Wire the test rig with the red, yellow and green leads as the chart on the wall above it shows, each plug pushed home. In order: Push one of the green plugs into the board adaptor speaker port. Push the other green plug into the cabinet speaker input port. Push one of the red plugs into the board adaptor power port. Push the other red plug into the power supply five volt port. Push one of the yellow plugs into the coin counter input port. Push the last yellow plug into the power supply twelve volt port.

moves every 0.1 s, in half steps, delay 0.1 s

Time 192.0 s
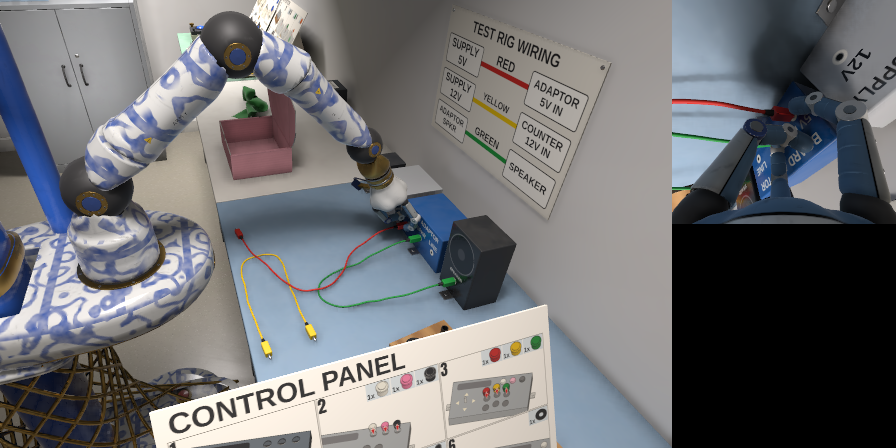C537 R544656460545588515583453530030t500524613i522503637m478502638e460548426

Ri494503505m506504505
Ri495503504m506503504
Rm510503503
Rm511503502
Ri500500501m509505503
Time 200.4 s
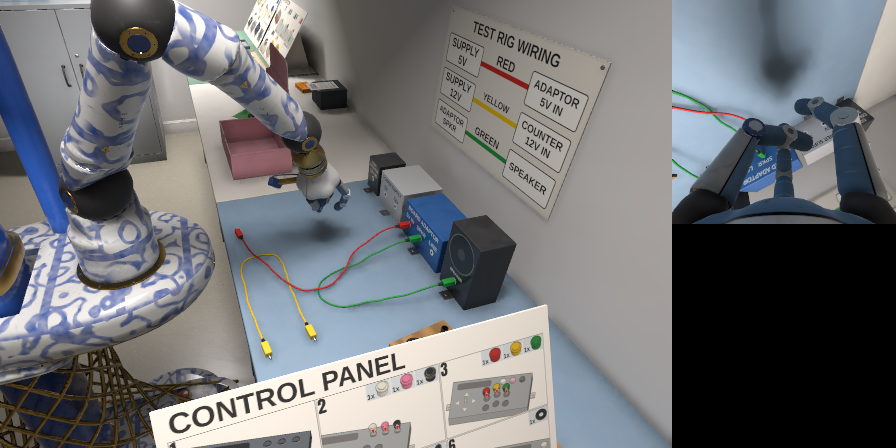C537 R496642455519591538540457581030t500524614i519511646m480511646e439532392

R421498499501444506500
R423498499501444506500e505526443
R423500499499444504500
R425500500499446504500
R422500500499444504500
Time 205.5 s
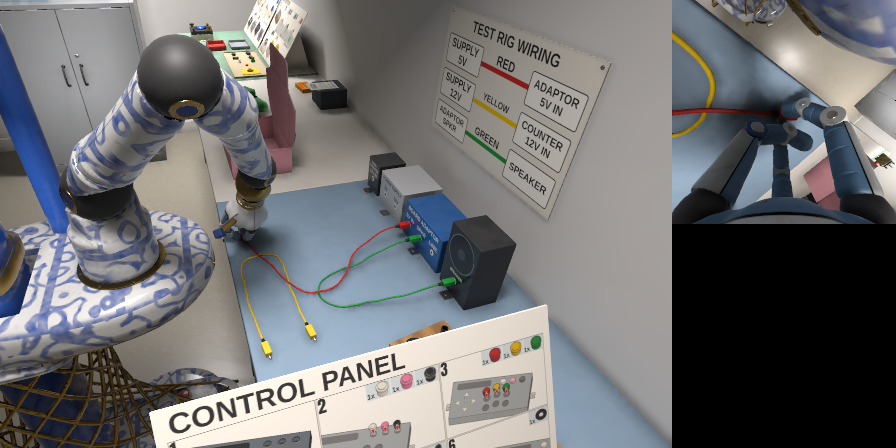C537 R448664454474591532457460581015t500524614i511499641m488501642e453546381

R504434501502504501500
R514426505502508501500
R535438512501522498500
R556462521501538498500
R571478527503548499500
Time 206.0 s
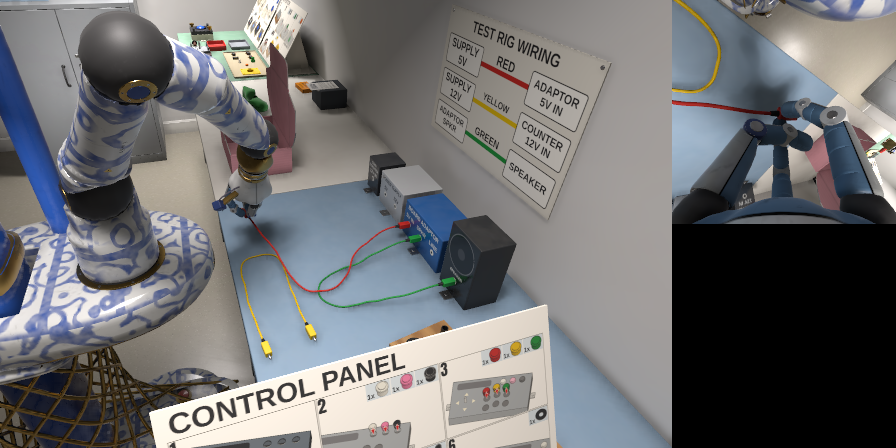C537 R454647456480592535467460586015t500524614i511499641m488501642e441539376

R579490527503554499500
R582494529502556497500
R582492532501556496500
R579492529501554496500
R579494529501554496500
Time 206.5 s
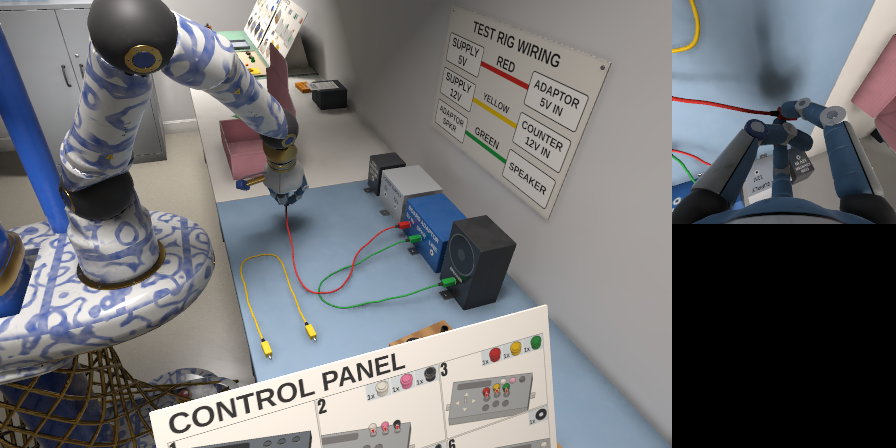C537 R476644464501591541512459590015t500524614i511499641m488501642e440535386

R582494529501556496500
R582494532501558496500
R581494531501556496500
R582492532501556496500
R582492532501556496500
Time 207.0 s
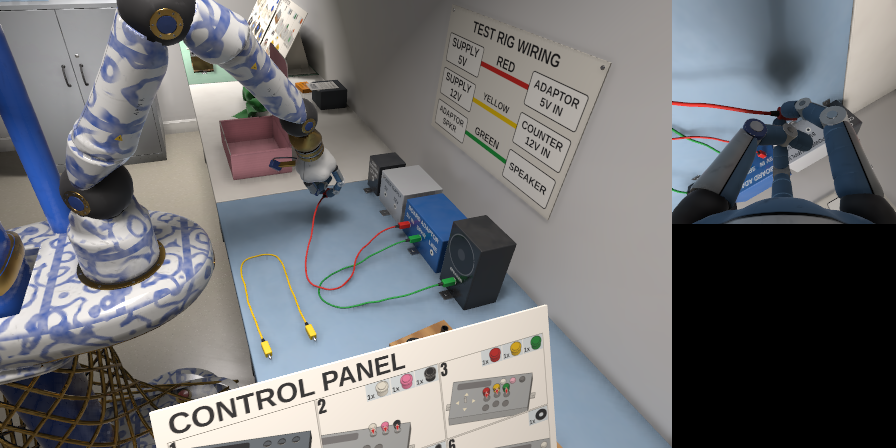C537 R499643472524590535555457572015t500524614i511499641m488501642e441531406

R581492531499556494500
R581492531499556494500
R581496531499554494500
R571516527499542494500
R556536524499528494500
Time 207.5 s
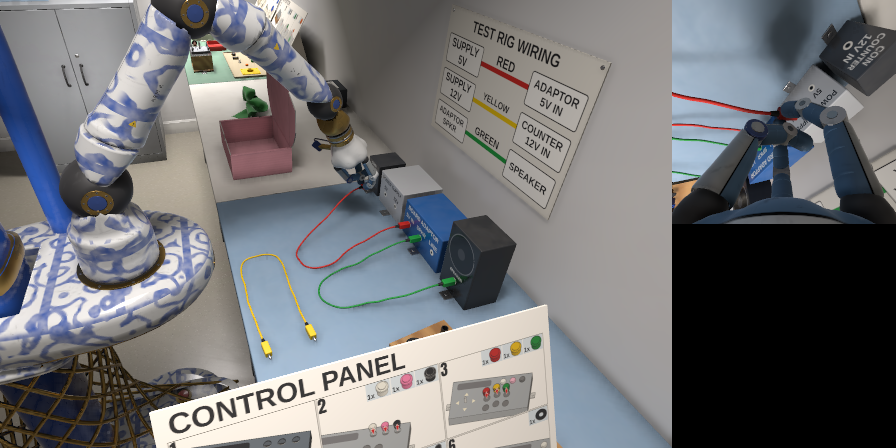C537 R522641481541589519582455535015t500524614i511499641m488501642e443535430

R542546516
R527544511499504497500
R512528503
hold
hold
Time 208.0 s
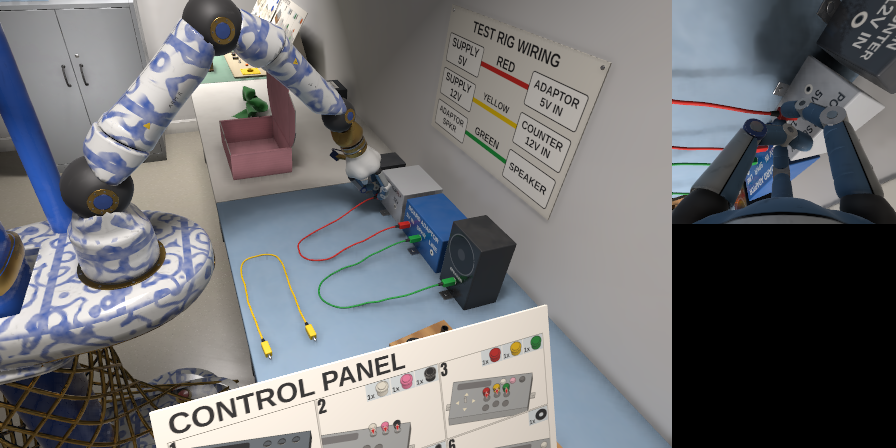C537 R531650484544588515584453528015t500524614i511499641m488501642e449544441

hold
hold
R500500500
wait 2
R497508515502502501500
R491518530502506501500
R490522537502508501500
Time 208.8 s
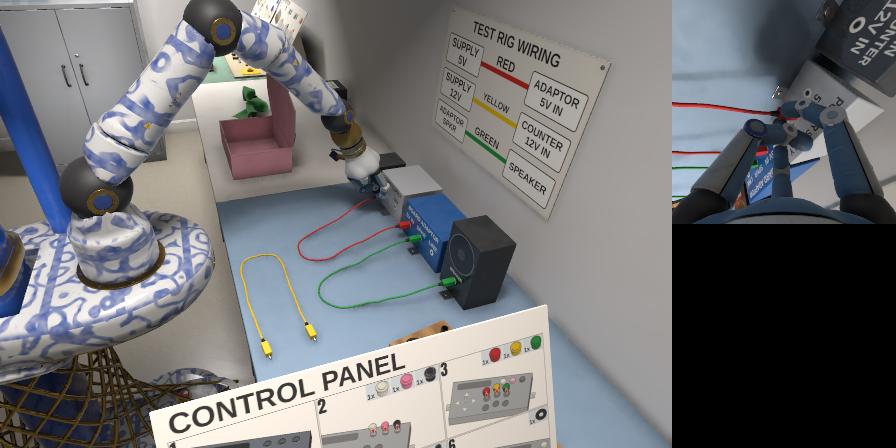C537 R530652486544588515584453526015t500524614i511499641m488501642e449545442

R490518532503506499500
R493510517
R498502506
hold
hold
hold
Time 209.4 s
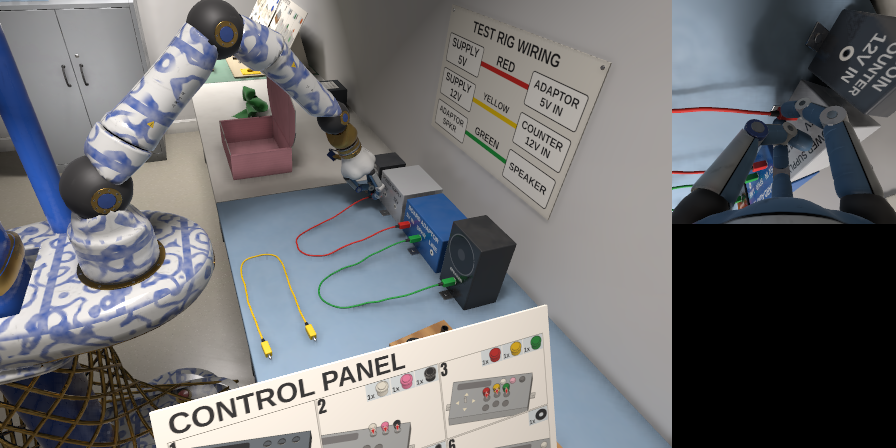C537 R529655492545588515585453523015t500524614i511499641m488501642e448548449

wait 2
R500500500
R504502501502502501500
R507502500
R507504500
R506502502
R508500503
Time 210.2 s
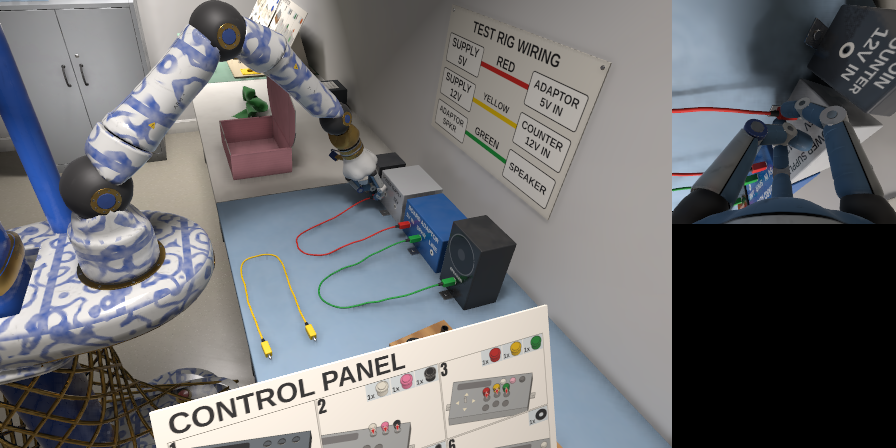C537 R530656492544588515586453522015t500524614i511499641m488501642e449549448

R508500503
R509500504
R512500503
R512500503
R512502503
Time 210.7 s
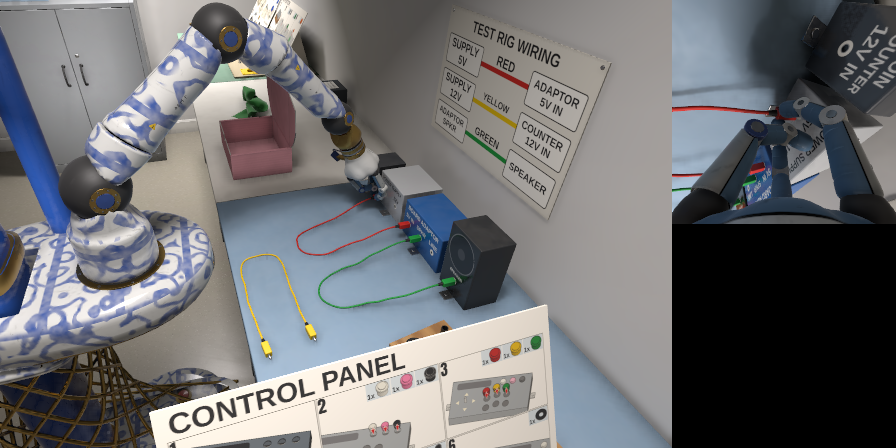C537 R531656492544588515586453522015t500524614i510496640m488499641e450550448

R514502505
R512502503
R512502503
R512502503
R514502505
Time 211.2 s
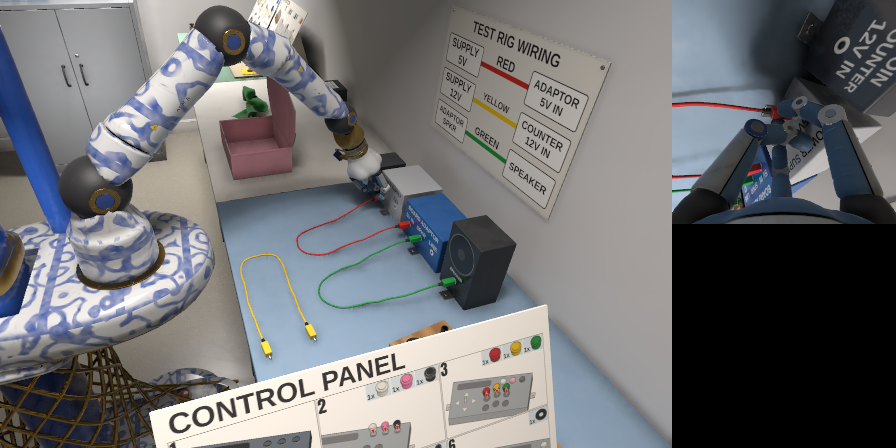C537 R532656493544589515586454522016t500524614i510494640m488498641e452551448

R514504505
R502500501500500500500t500500496
Rt500498496
R502502501t500499495
Rt500500501
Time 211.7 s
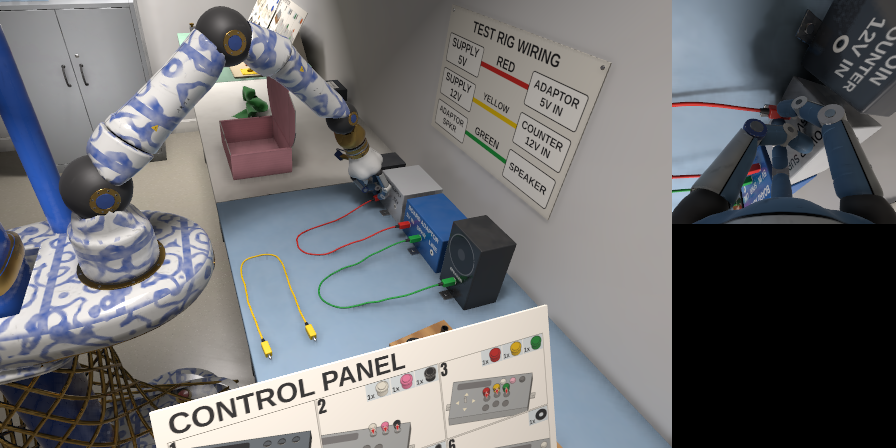C537 R533656493544589514586454522015t500524611i510494640m488499641e452551448

Rt500501504
hold
Rt500500503i485504494m513500493
R504502501501500498500i512507500m489506498
Rt500500499i511506498
Ri511506498m489506497
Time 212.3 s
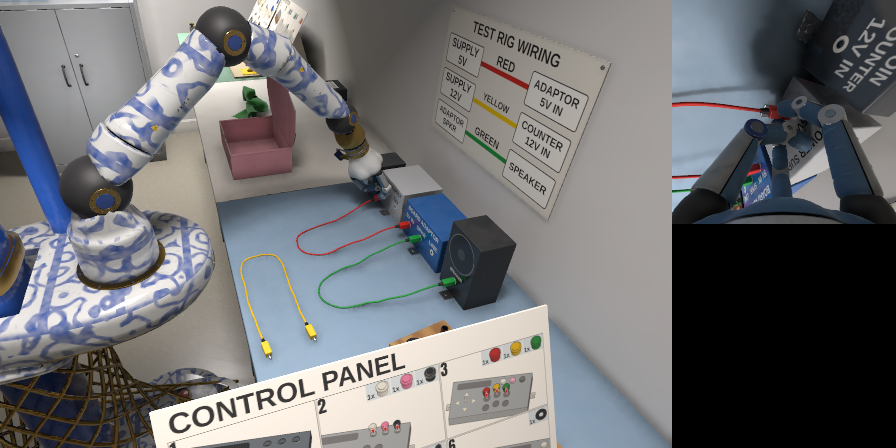C537 R533656493544588515586453521016t500524614i511495639m488500639e452551448

R500500500t500500494i513506501m490506501
Rt500498496i507503504m495503503
Rt500499495i501503505m500502505
Rt500501501i495504505m505501504
Rt500502504i494505504m505501504
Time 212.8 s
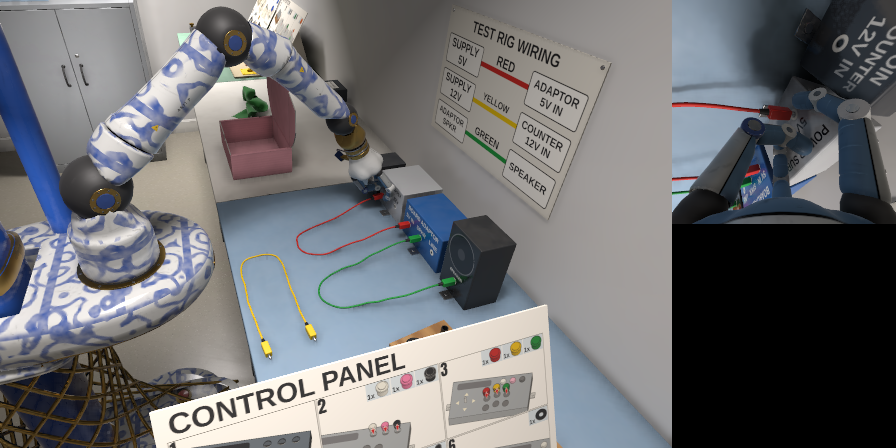C537 R533656493545588515586453521034t500522608i526504642m475508641e452551449

Rt500501506i489507504m504501503
Ri485510503
Ri485512502
Rt500500501i490513500
Ri498513498
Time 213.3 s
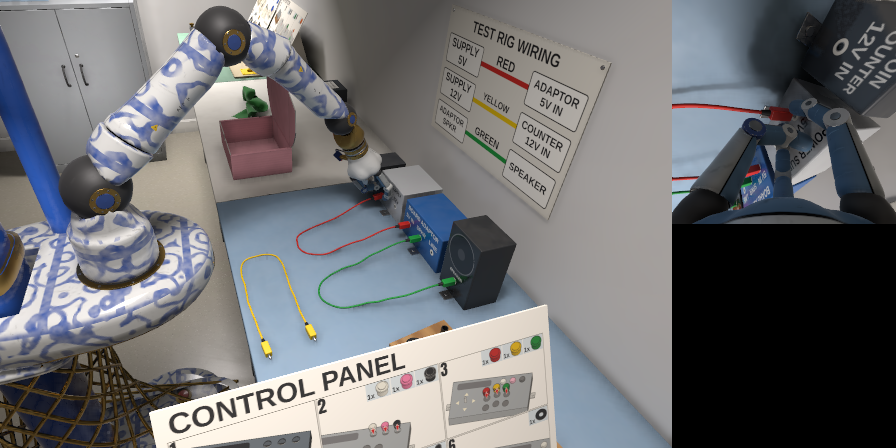C537 R532656493545588515586453522025t500524614i514508647m480509645e451551449

Ri507513498
Ri510509498
Ri511505498
R502498501500500500500i515505499
R485506497498498499500i518506503
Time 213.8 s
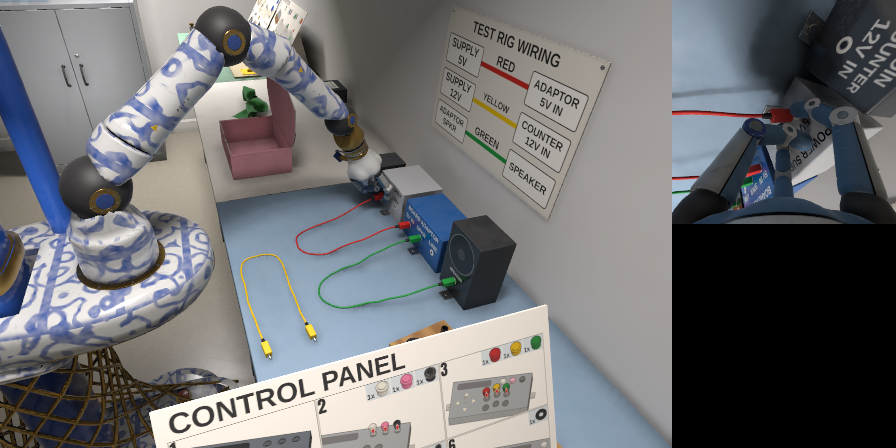C537 R533656492545588515586453522026t500524615i516508642m480509645e452551448

R470514491496496499500i517506506
R465514488496494499500i501500505
R472510488497494498500i490498502m501501501
R483506493i486497500
Ri490498499
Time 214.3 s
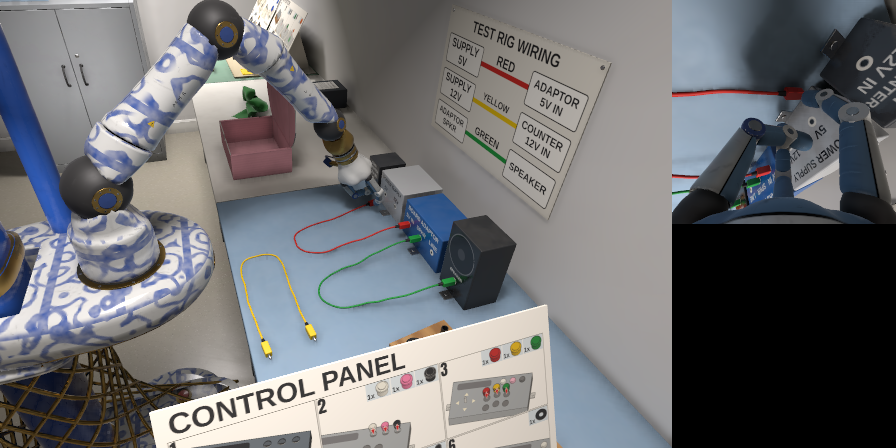C537 R526659490545588515584452527035t500524615i529512648m480510646e448548450

R500500500499500502500i494499499
Rm501500500
hold
hold
Ri487492499m513493499
Ri486492498m514492498
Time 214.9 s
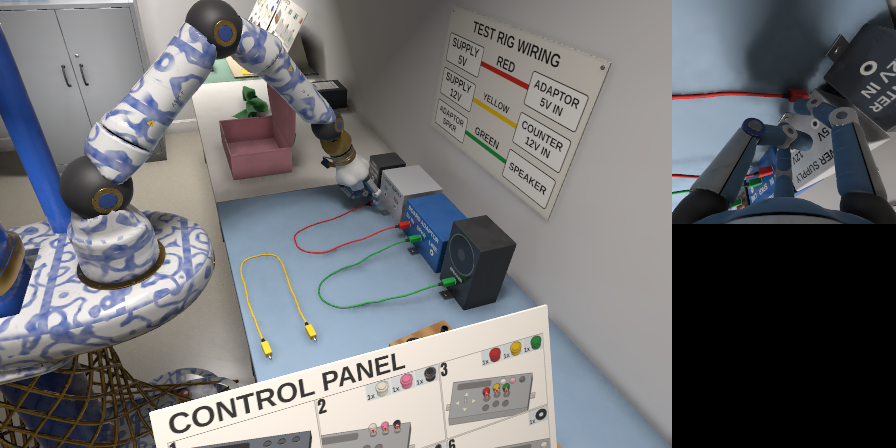C537 R525659490545588514584453528028t500524615i519511647m482510646e447548450

Ri488493498
Ri494497498
hold
Rm503499499
hold
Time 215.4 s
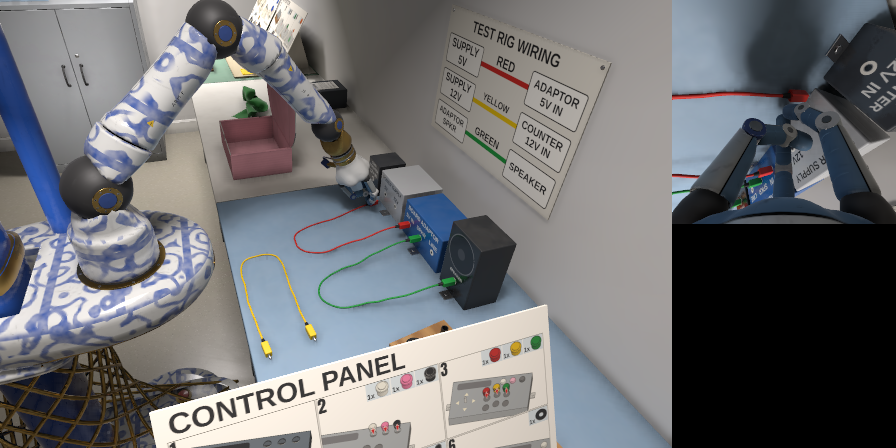C537 R525659490545588514584453528010t500524615i507503646m493503645e447548450

Rt500500499
Rt500500498
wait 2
Rt500500501
R503500499
R509498501
R514496505t500500501
R515496506
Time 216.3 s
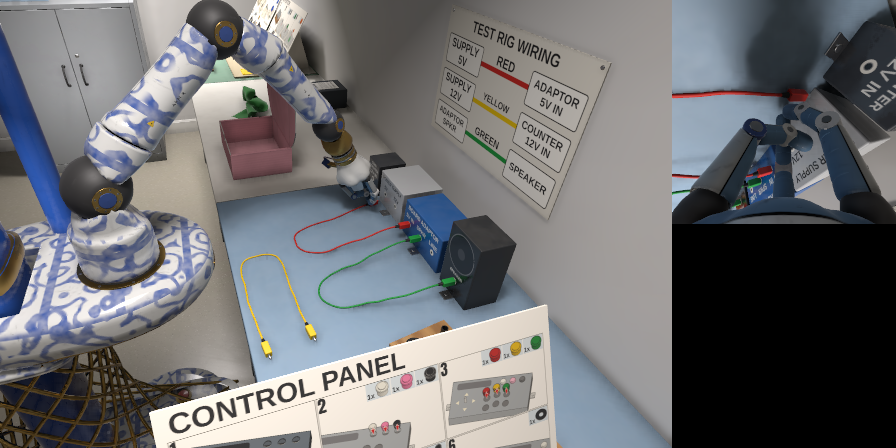C537 R526659490545588514584453528009t500524614i507503646m494503645e448549450

R517498507
R518500505t500500499
R518498505t500500498
R515500506
R515500506
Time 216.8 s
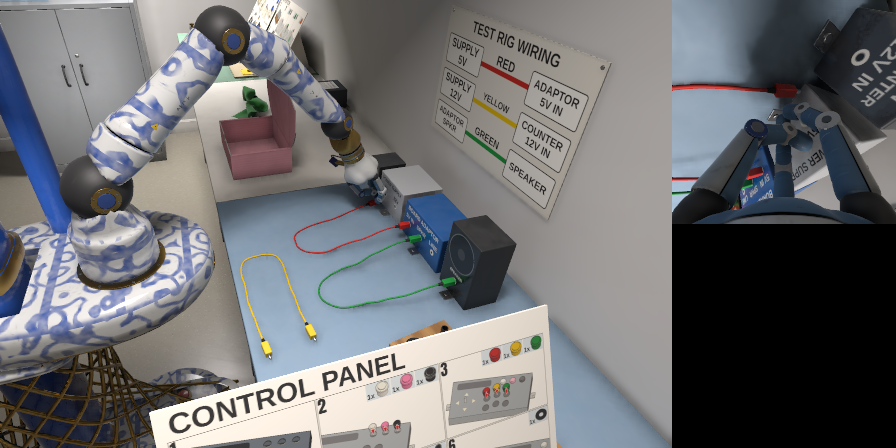C537 R531659492545588514584453528009t500524614i507503646m494503645e451551450

R518500505t500500501
R517498504
R512498503t500499500
R508500503t500501496
R496500499t500502492
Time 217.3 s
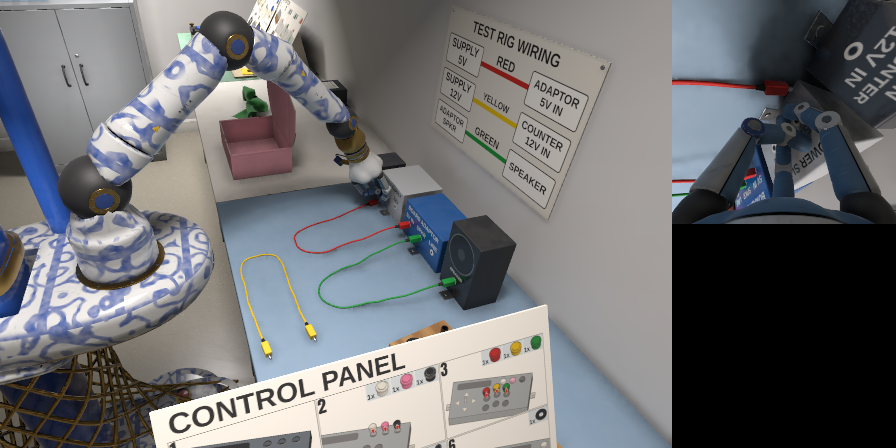C537 R534658493545588514584453528008t500522613i507503646m494503645e453553450

R480500494t500503489i496499498
R469502489t500501494
R471500490t500500503
R482500495t500499507i497499499
Rt500499507
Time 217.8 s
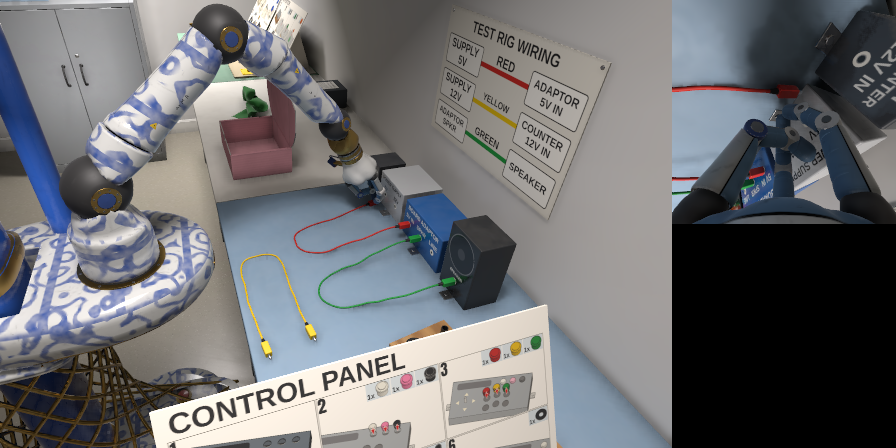C537 R529659491545588514584453528009t500524604i506503645m493502645e450550450

R498500499t500500505
Rt500500504
R500500500t500500503i497500498
R507498504t500500502
R514498507
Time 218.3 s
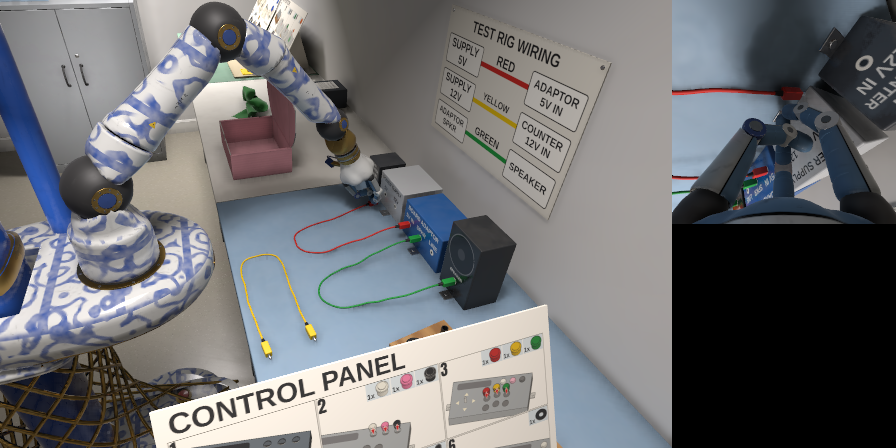C537 R528659491545588514584453528009t500524613i506502645m493502645e449550450

R517498507t500500501
R517500507t500500499
R517500507
R518500505
R518498505
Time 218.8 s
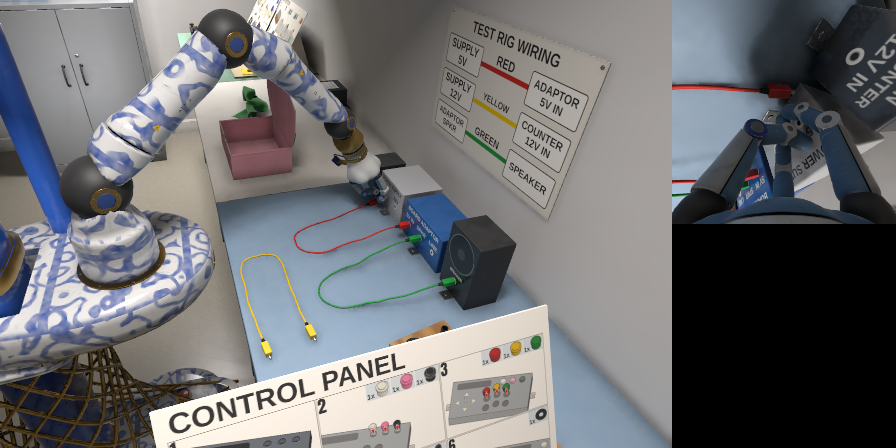C537 R533659493545588514584453528009t500524613i507503645m494502645e452552450

R518498505t500500499
R518500505t500501494
R514500505502500501500t500502491
Rt500504487i495500498
Rt500506487i492503498m506502498
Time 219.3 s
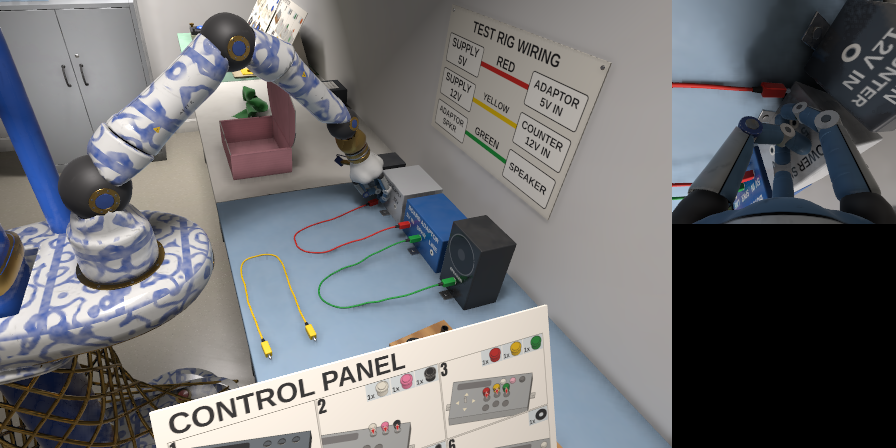C537 R534659494545588515584453528007t500522607i506500644m494500645e453554450

Rt500506491i490506498m508504497
Rt500502496i488509497m511507496
R506500502t500498503i487512496m513510495
R492498497t500493511i486514496m515511494
R480498491
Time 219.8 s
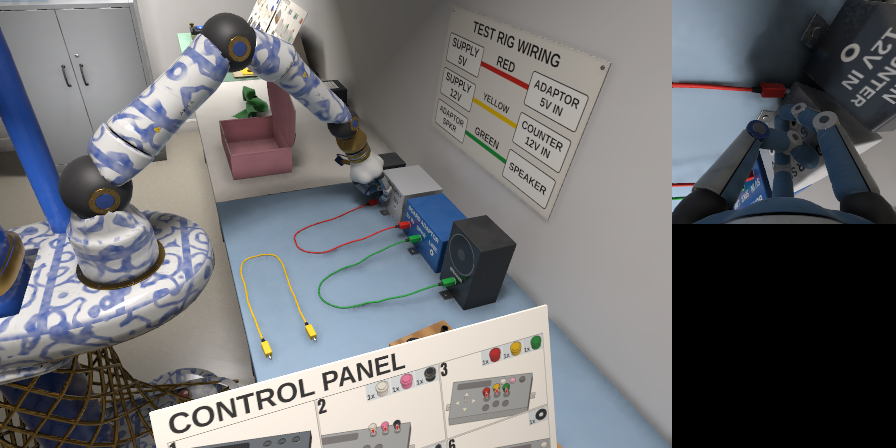C537 R534659494545588515584453528008t500525599i505502645m494502645e453554450

R469500489t500500510i499497498m503496498
R465502488t500503506i499489496m503490497
R477500491t500503505i498492497m503492498
Rt500501504i497498499
hold
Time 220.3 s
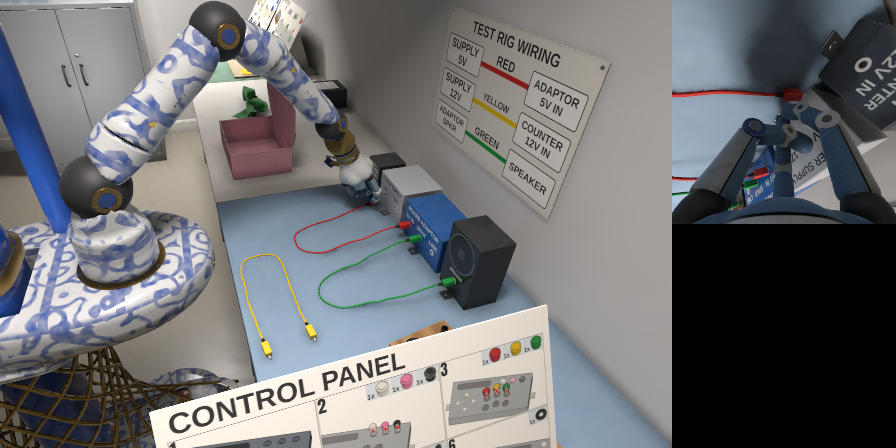C537 R527659491545588515584453527009t500524612i507502645m494502645e449549450

Ri497500499
Ri512509501m488509501
Rt500500499
Ri512508501m489507501
Rt500500499m494503501
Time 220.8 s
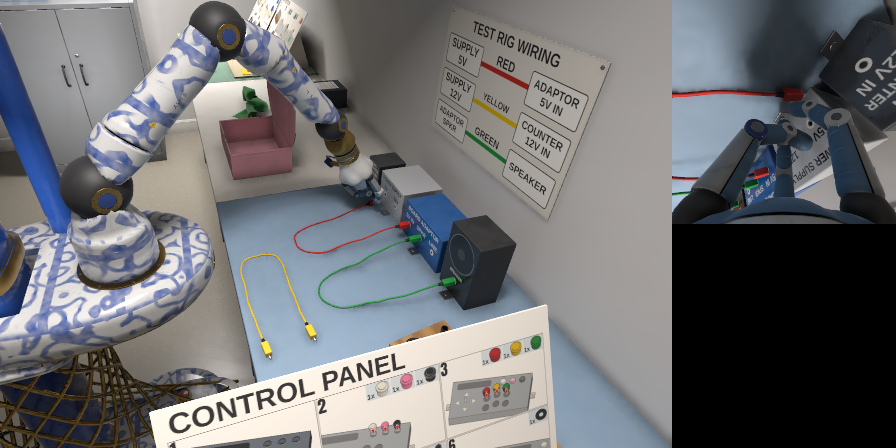C537 R527659491544588515584453528024t500524614i516509646m484509646e449549450

hold
hold
Rt500500501
hold
Rt500500501
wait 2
R499498502499492502500
R497496505498486503500
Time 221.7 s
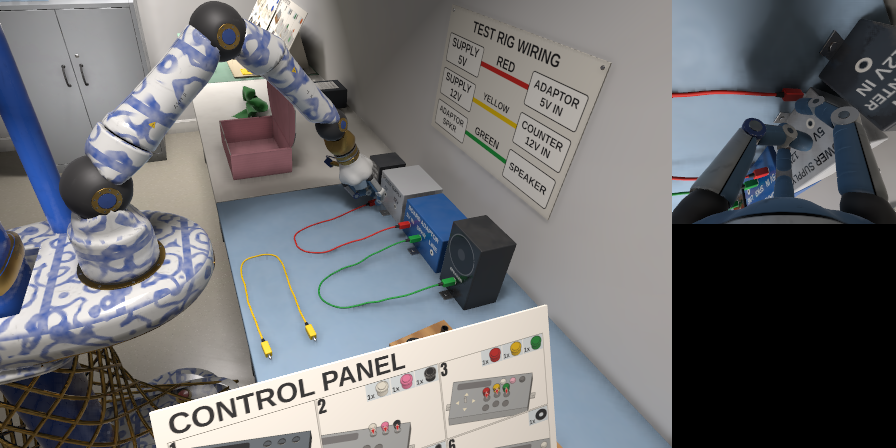C537 R527659491544589515584453528030t500524614i520512646m481511647e449549450

R496496507498480506500
R496496509498474506500
R497500508498474506500
R497508508498478506500
R498520503498488503500
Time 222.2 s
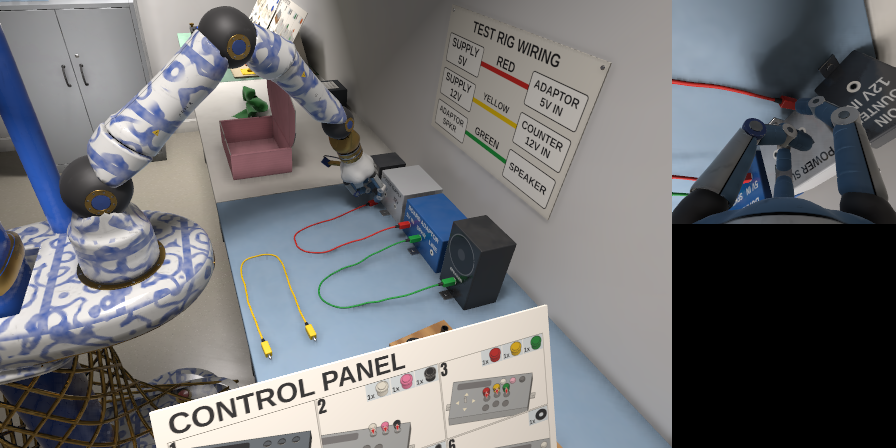C537 R526659494536591521578458546030t500524614i520512646m481511647e455550442

R499526502
R500518500
hold
hold
hold
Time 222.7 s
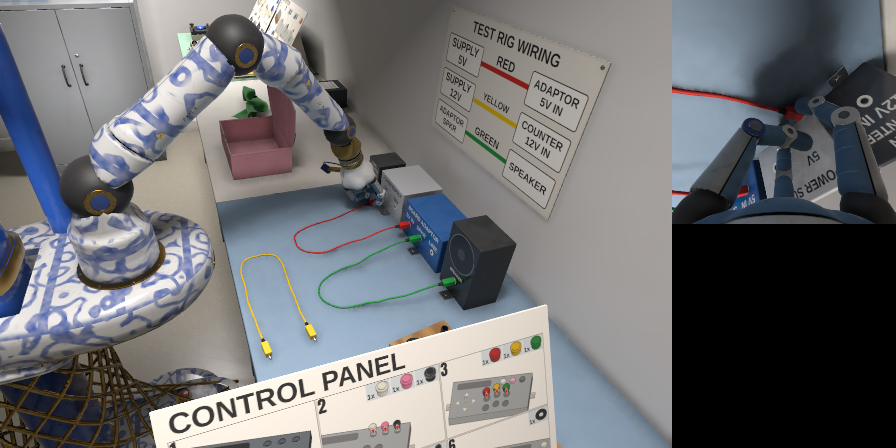C537 R526663494534591522577459549030t500524614i520512646m481511647e457552442

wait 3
R499500502
R501502503502502501500
R501504503
R502506501
R500506500
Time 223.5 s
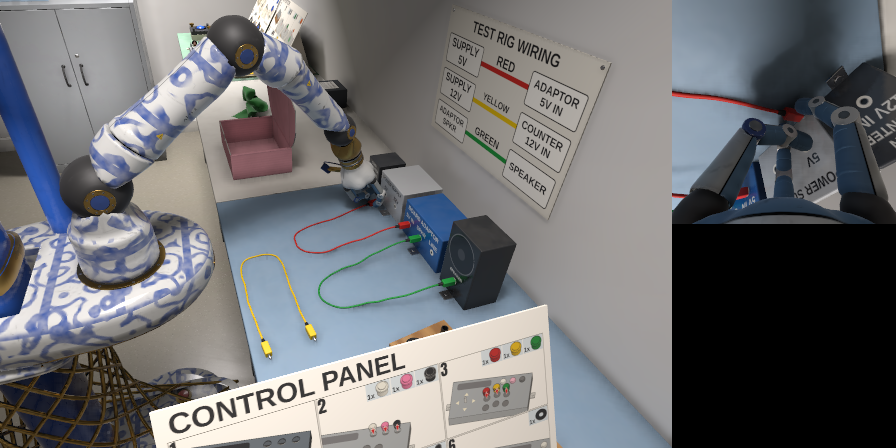C537 R526664494534591522578459548030t500524614i520512646m481511647e458553442

R500506500
R500504500
R500500500
Rm499501500
hold
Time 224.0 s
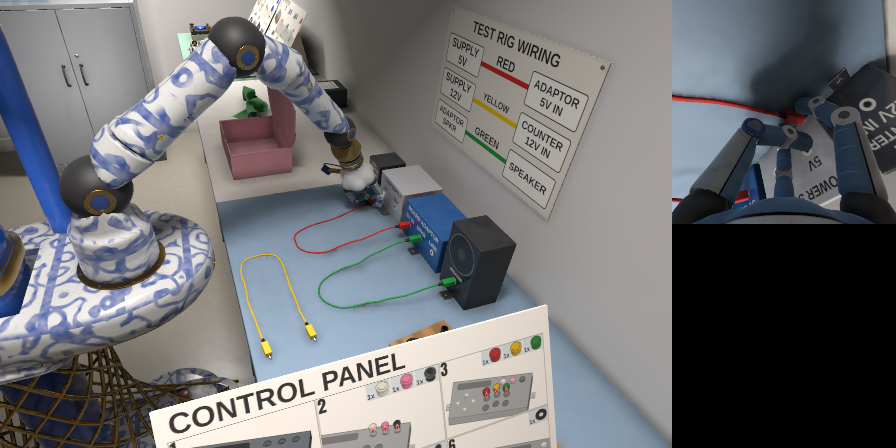C537 R526664494534591522577459548030t500524614i520512646m481511647e458553442

Rm498501500
hold
Rm499500500
R500498500m501500500
R500496500m501499500
R500494500
hold
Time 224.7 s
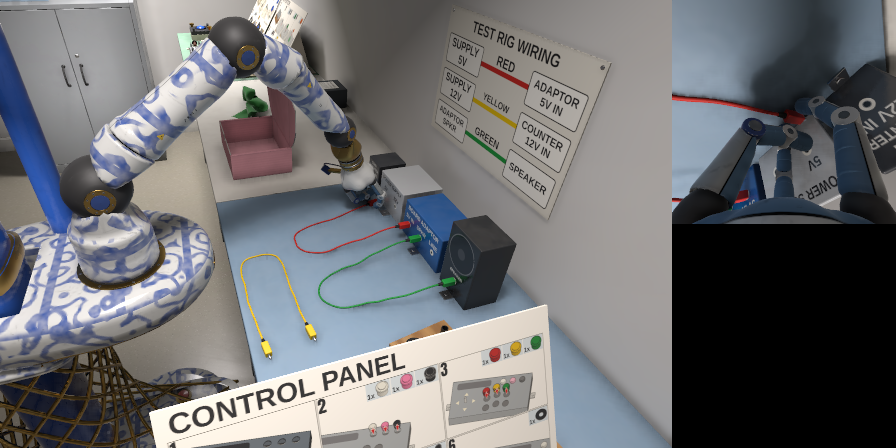C537 R526664494534591522578459548031t500524614i520512646m480512647e458553442

R500498500
hold
hold
Ri486492498m515492498
Ri478487487m522487487
Ri478487486m522487486
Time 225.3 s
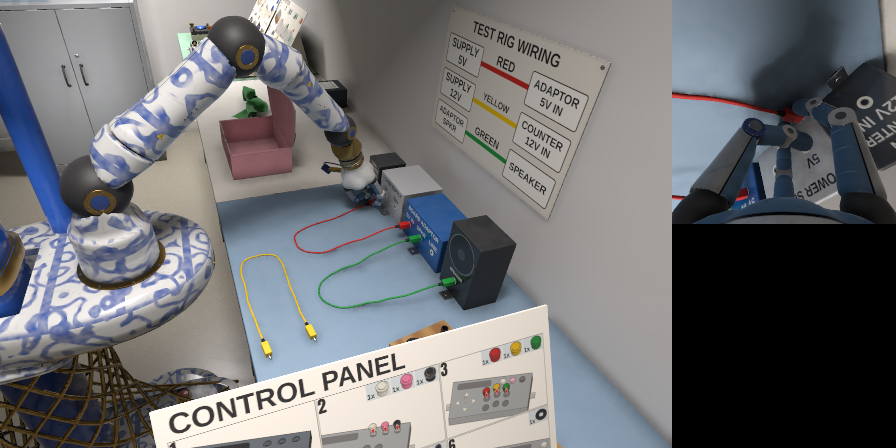C537 R526664494534591522578459548021t500524614i514508646m487507646e458553442

Ri478490484m522490484
Ri476495484m524496484
Ri475499484m526499484
Rm526500484
Rt500500499
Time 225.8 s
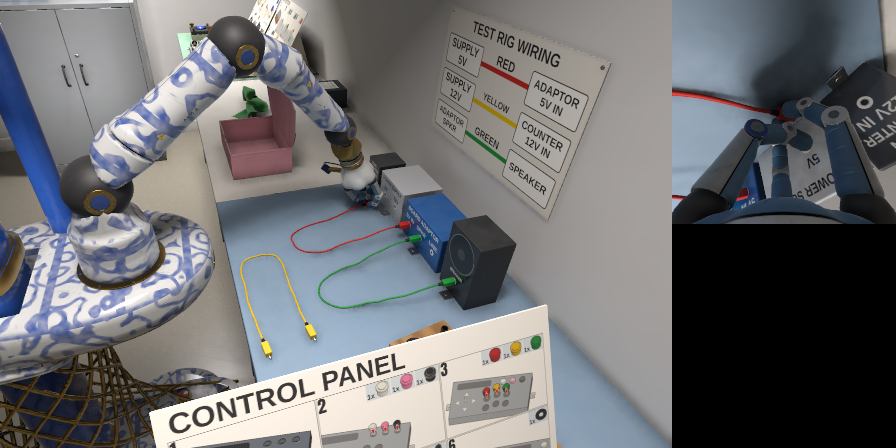C537 R526664494534591522578459548015t500524614i511500641m489499642e458553442

hold
hold
R495484497
R489470495499504497500
R491470492501514496500
R498476489502524494500
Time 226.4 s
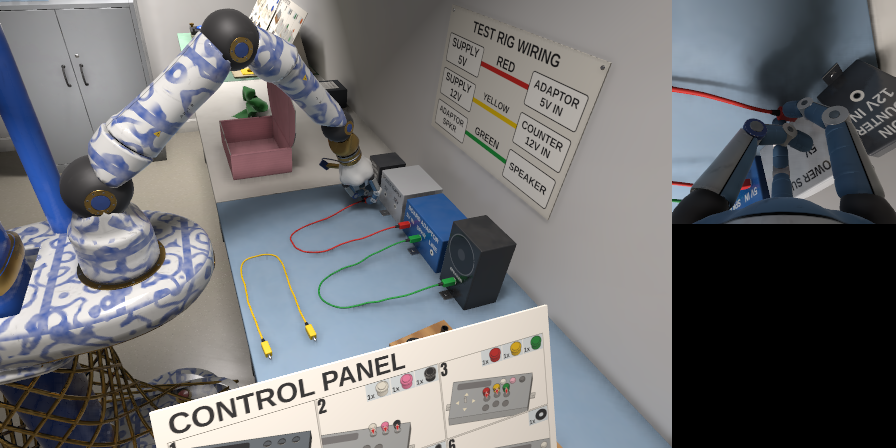C537 R525660494536591521578458546015t500524613i512501641m489500642e455550442

R505480489501526491500
R508482491501524491500
R516488498501516496500
R522496503
R517500504498502499500
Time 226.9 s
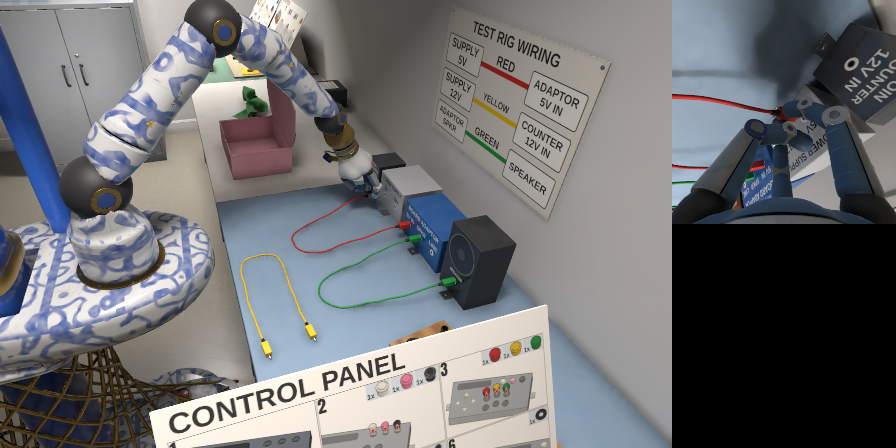C537 R527655492544588515583453530015t500524614i512501641m489500642e448547448

hold
R500498500501500498500
hold
hold
hold
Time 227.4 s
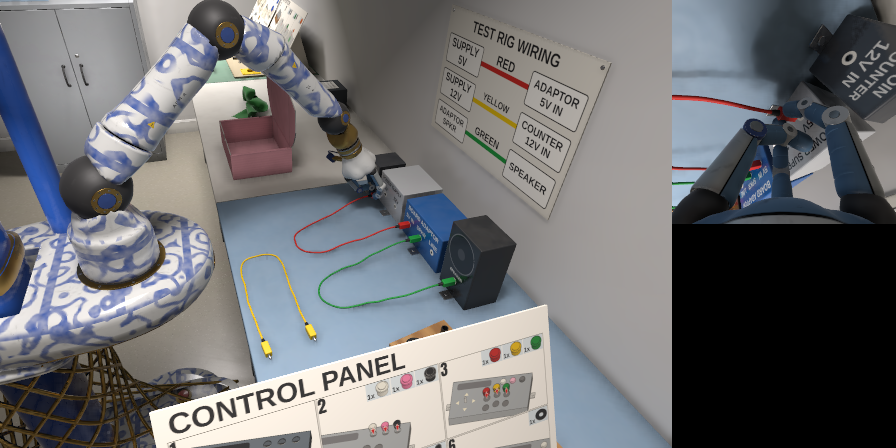C537 R529655492545588515583453530015t500524613i512501641m489500642e449548449

hold
hold
R500502500
R503504499
R507502500499500502500
R507502500
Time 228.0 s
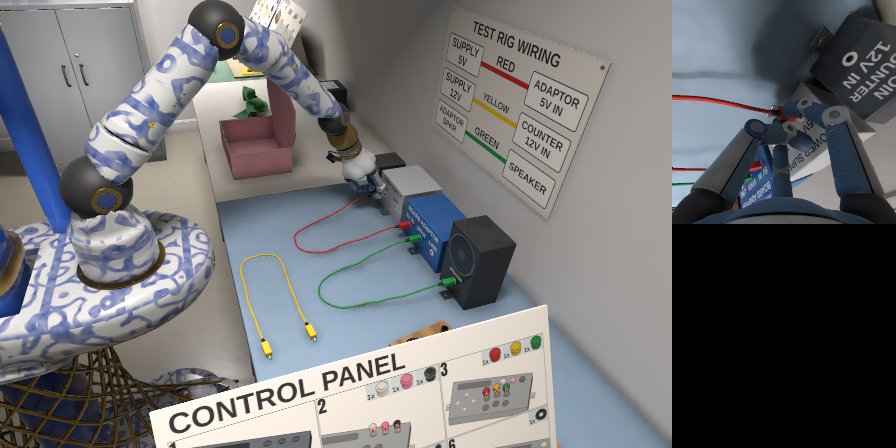C537 R529656492545588515583453530015t500524614i512501641m489500642e449549449

R504502501
R506500502
hold
hold
R503500499
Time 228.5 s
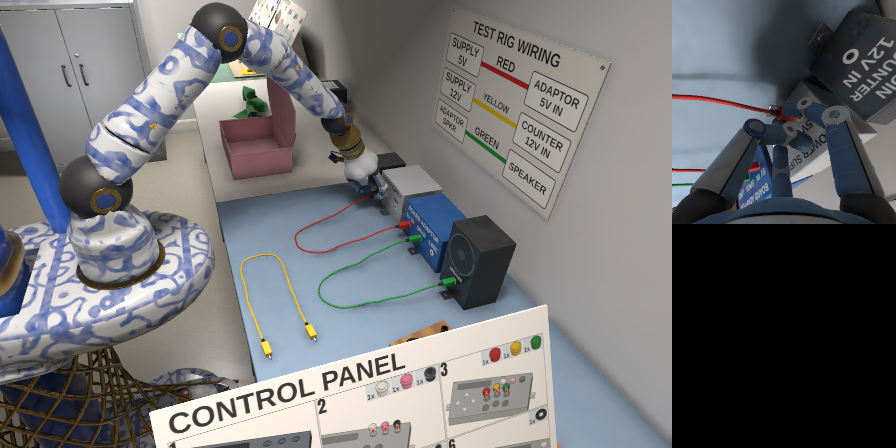C537 R530656492544589514583454530015t500524613i512500641m489500642e450550449

hold
hold
R506500502
R509500504
R511500502
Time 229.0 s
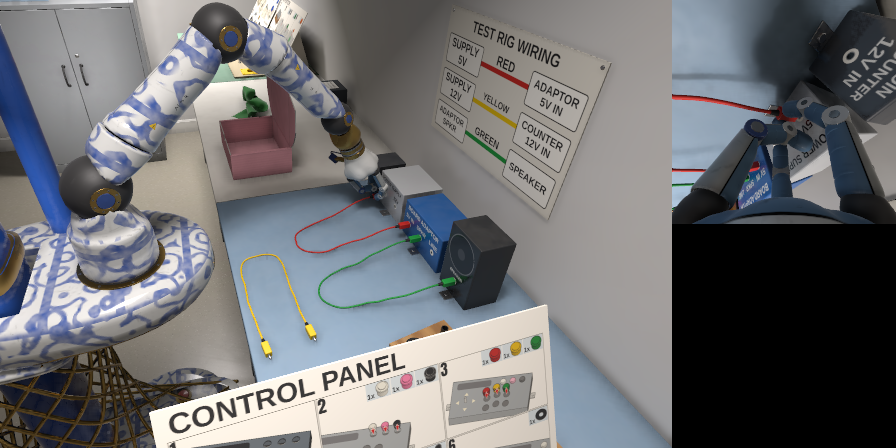C537 R530656492544589514583453530015t500524614i512500641m489500642e450550449

R511502502
R512502503
R514502505
R515502503
R517504504
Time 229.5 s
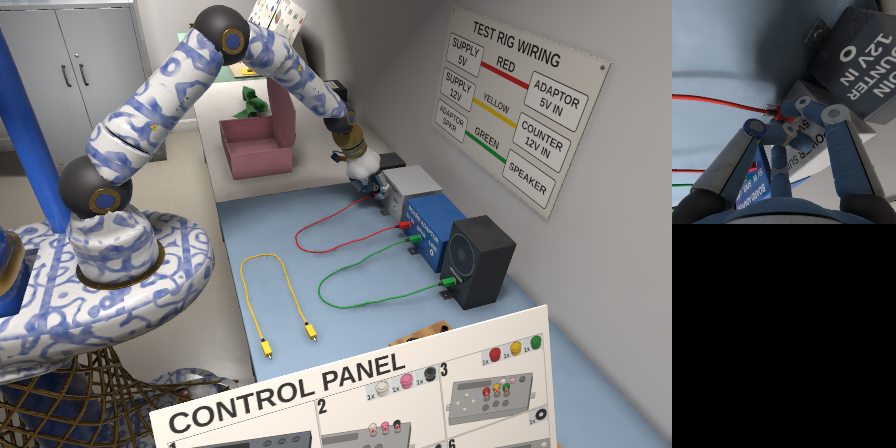C537 R532656493544589514583454530016t500524613i512497640m489497640e451551449

R517504504
R512502503
R514500505t500500495
R515502506t500499496
R515502506t500498496
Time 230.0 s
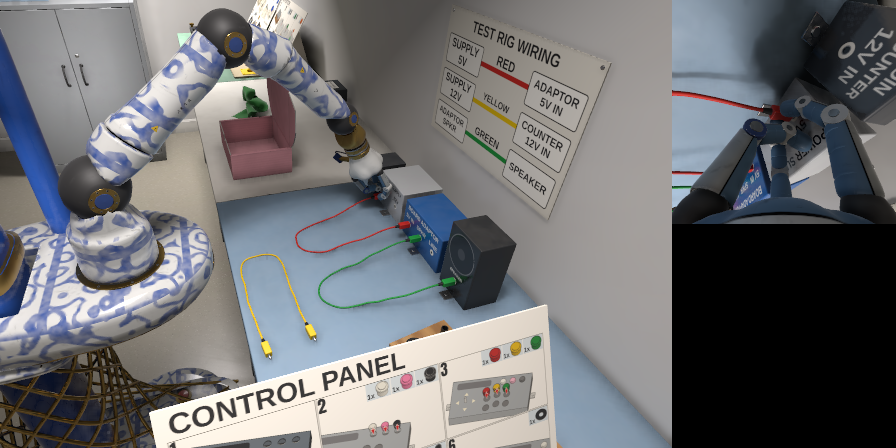C537 R533656493544589514583454530015t500523613i512497640m489497640e452552449

R500502500500500500500t500498496i475504487m525504487
Rt500500495
Rt500502500
R504500501
hold
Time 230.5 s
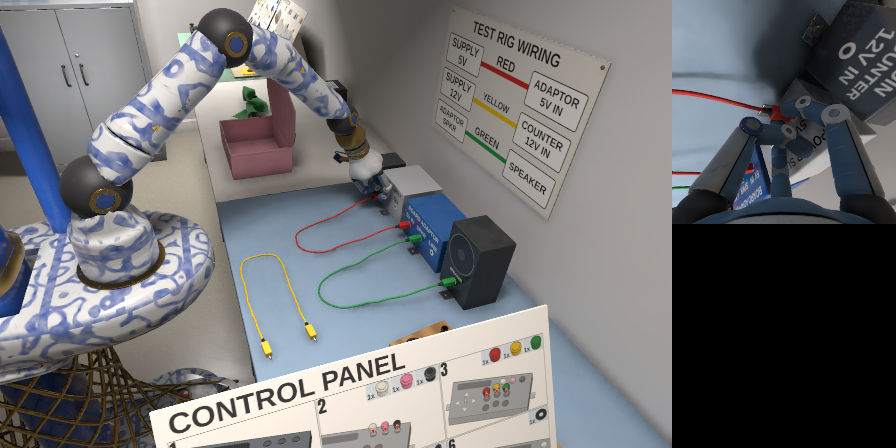C537 R533656493544589514583454530015t500523607i512497640m489497640e452552449

hold
Rt500501506i501505499m498505499
Ri510506498m490506498
Rt500501502i511506498m489506498
Rt500500497i511505497m489506498
Rt500498496i509504501m492504502
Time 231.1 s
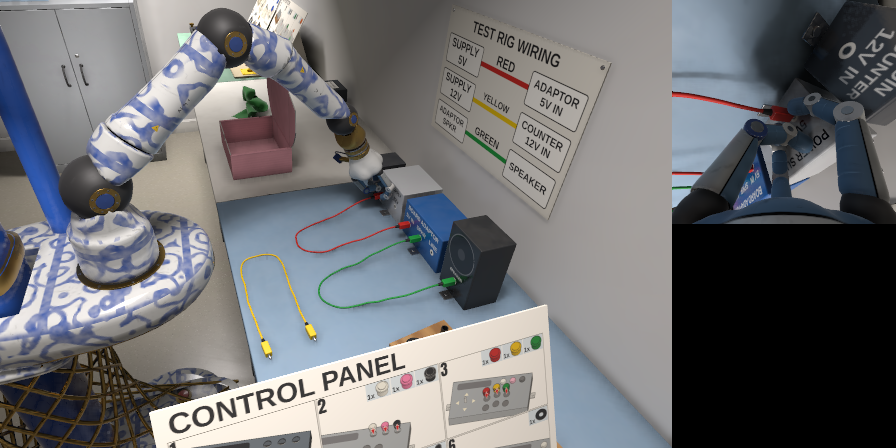C537 R533656493544588514583453530027t500524612i521503638m481503638e452552449

Rt500497497i503502503m497502503
Rt500498496i500500503m498501505
Rt500501502m500502506
Rt500502504m501503505
Rt500502505m502504503
Rt500501505m504504500
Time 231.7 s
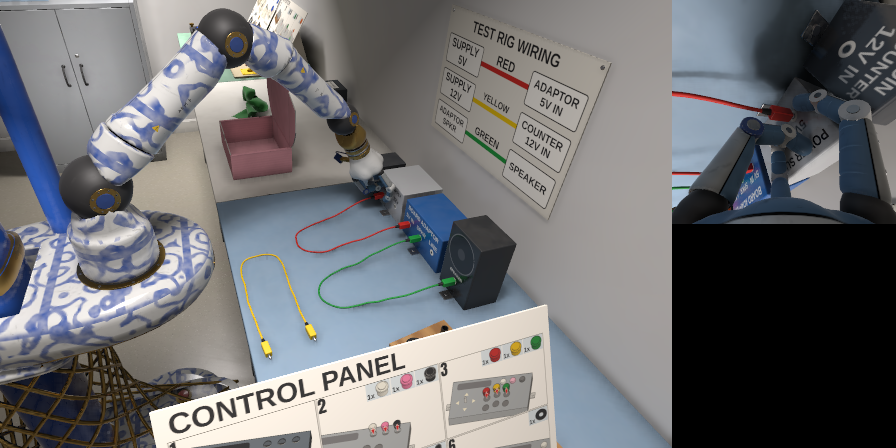C537 R534656493544589514583453530032t500523610i525505640m476503644e452552449

Rm504505496
R502500501m500506496
R493504500m496505496
R482508495502500501500t500500503m494503496
R471508490m494499498
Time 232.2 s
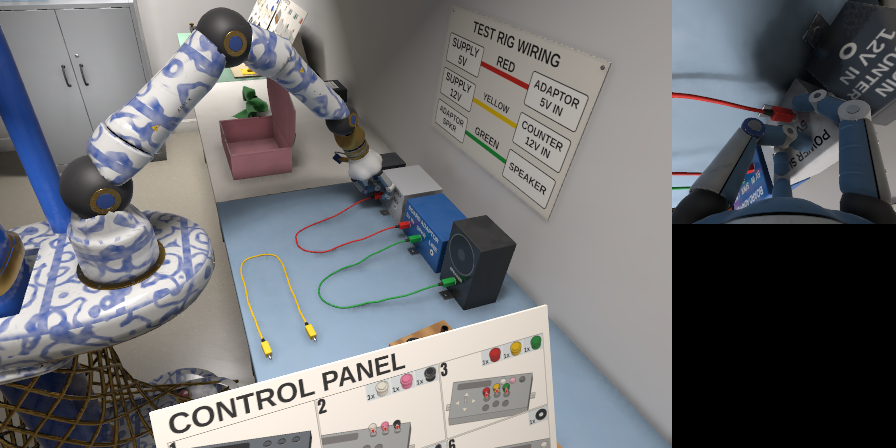C537 R533657493545588514583453530032t500524614i525505640m478508640e452551449

R468508490502502501500t500500499i497502504m501499505
R476506493t500500499i495504505m509499504
Rt500500499i495504505m510500504
Ri496503503m505502504
Rm501502504
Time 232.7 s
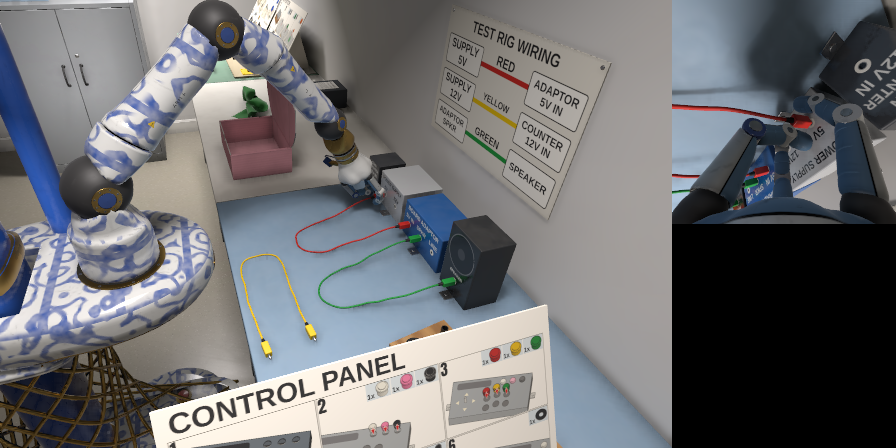C537 R527659491544588515584453528029t500524615i521509645m481508642e448549450

R494502498
R487504494
R489502495501500498500i499500500
R494500498
hold
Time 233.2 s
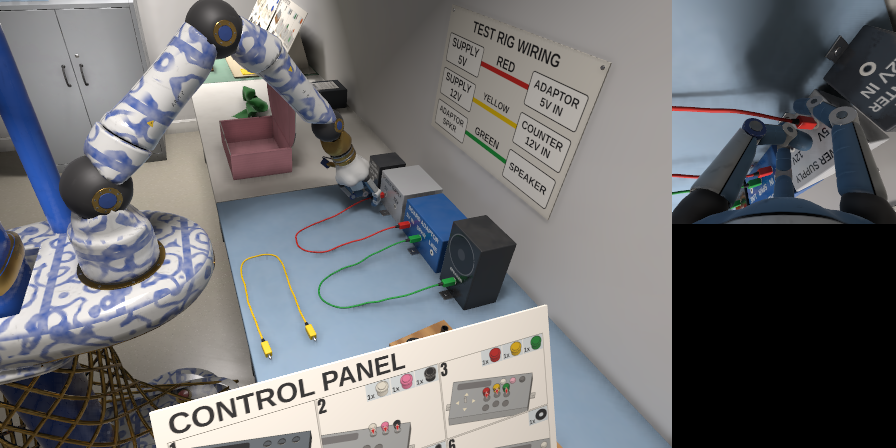C537 R525659490544588515584453528028t500524615i519510646m482510646e447548450

hold
hold
hold
Ri487493499m513493499
Ri486492498m514492498
Rm512493498
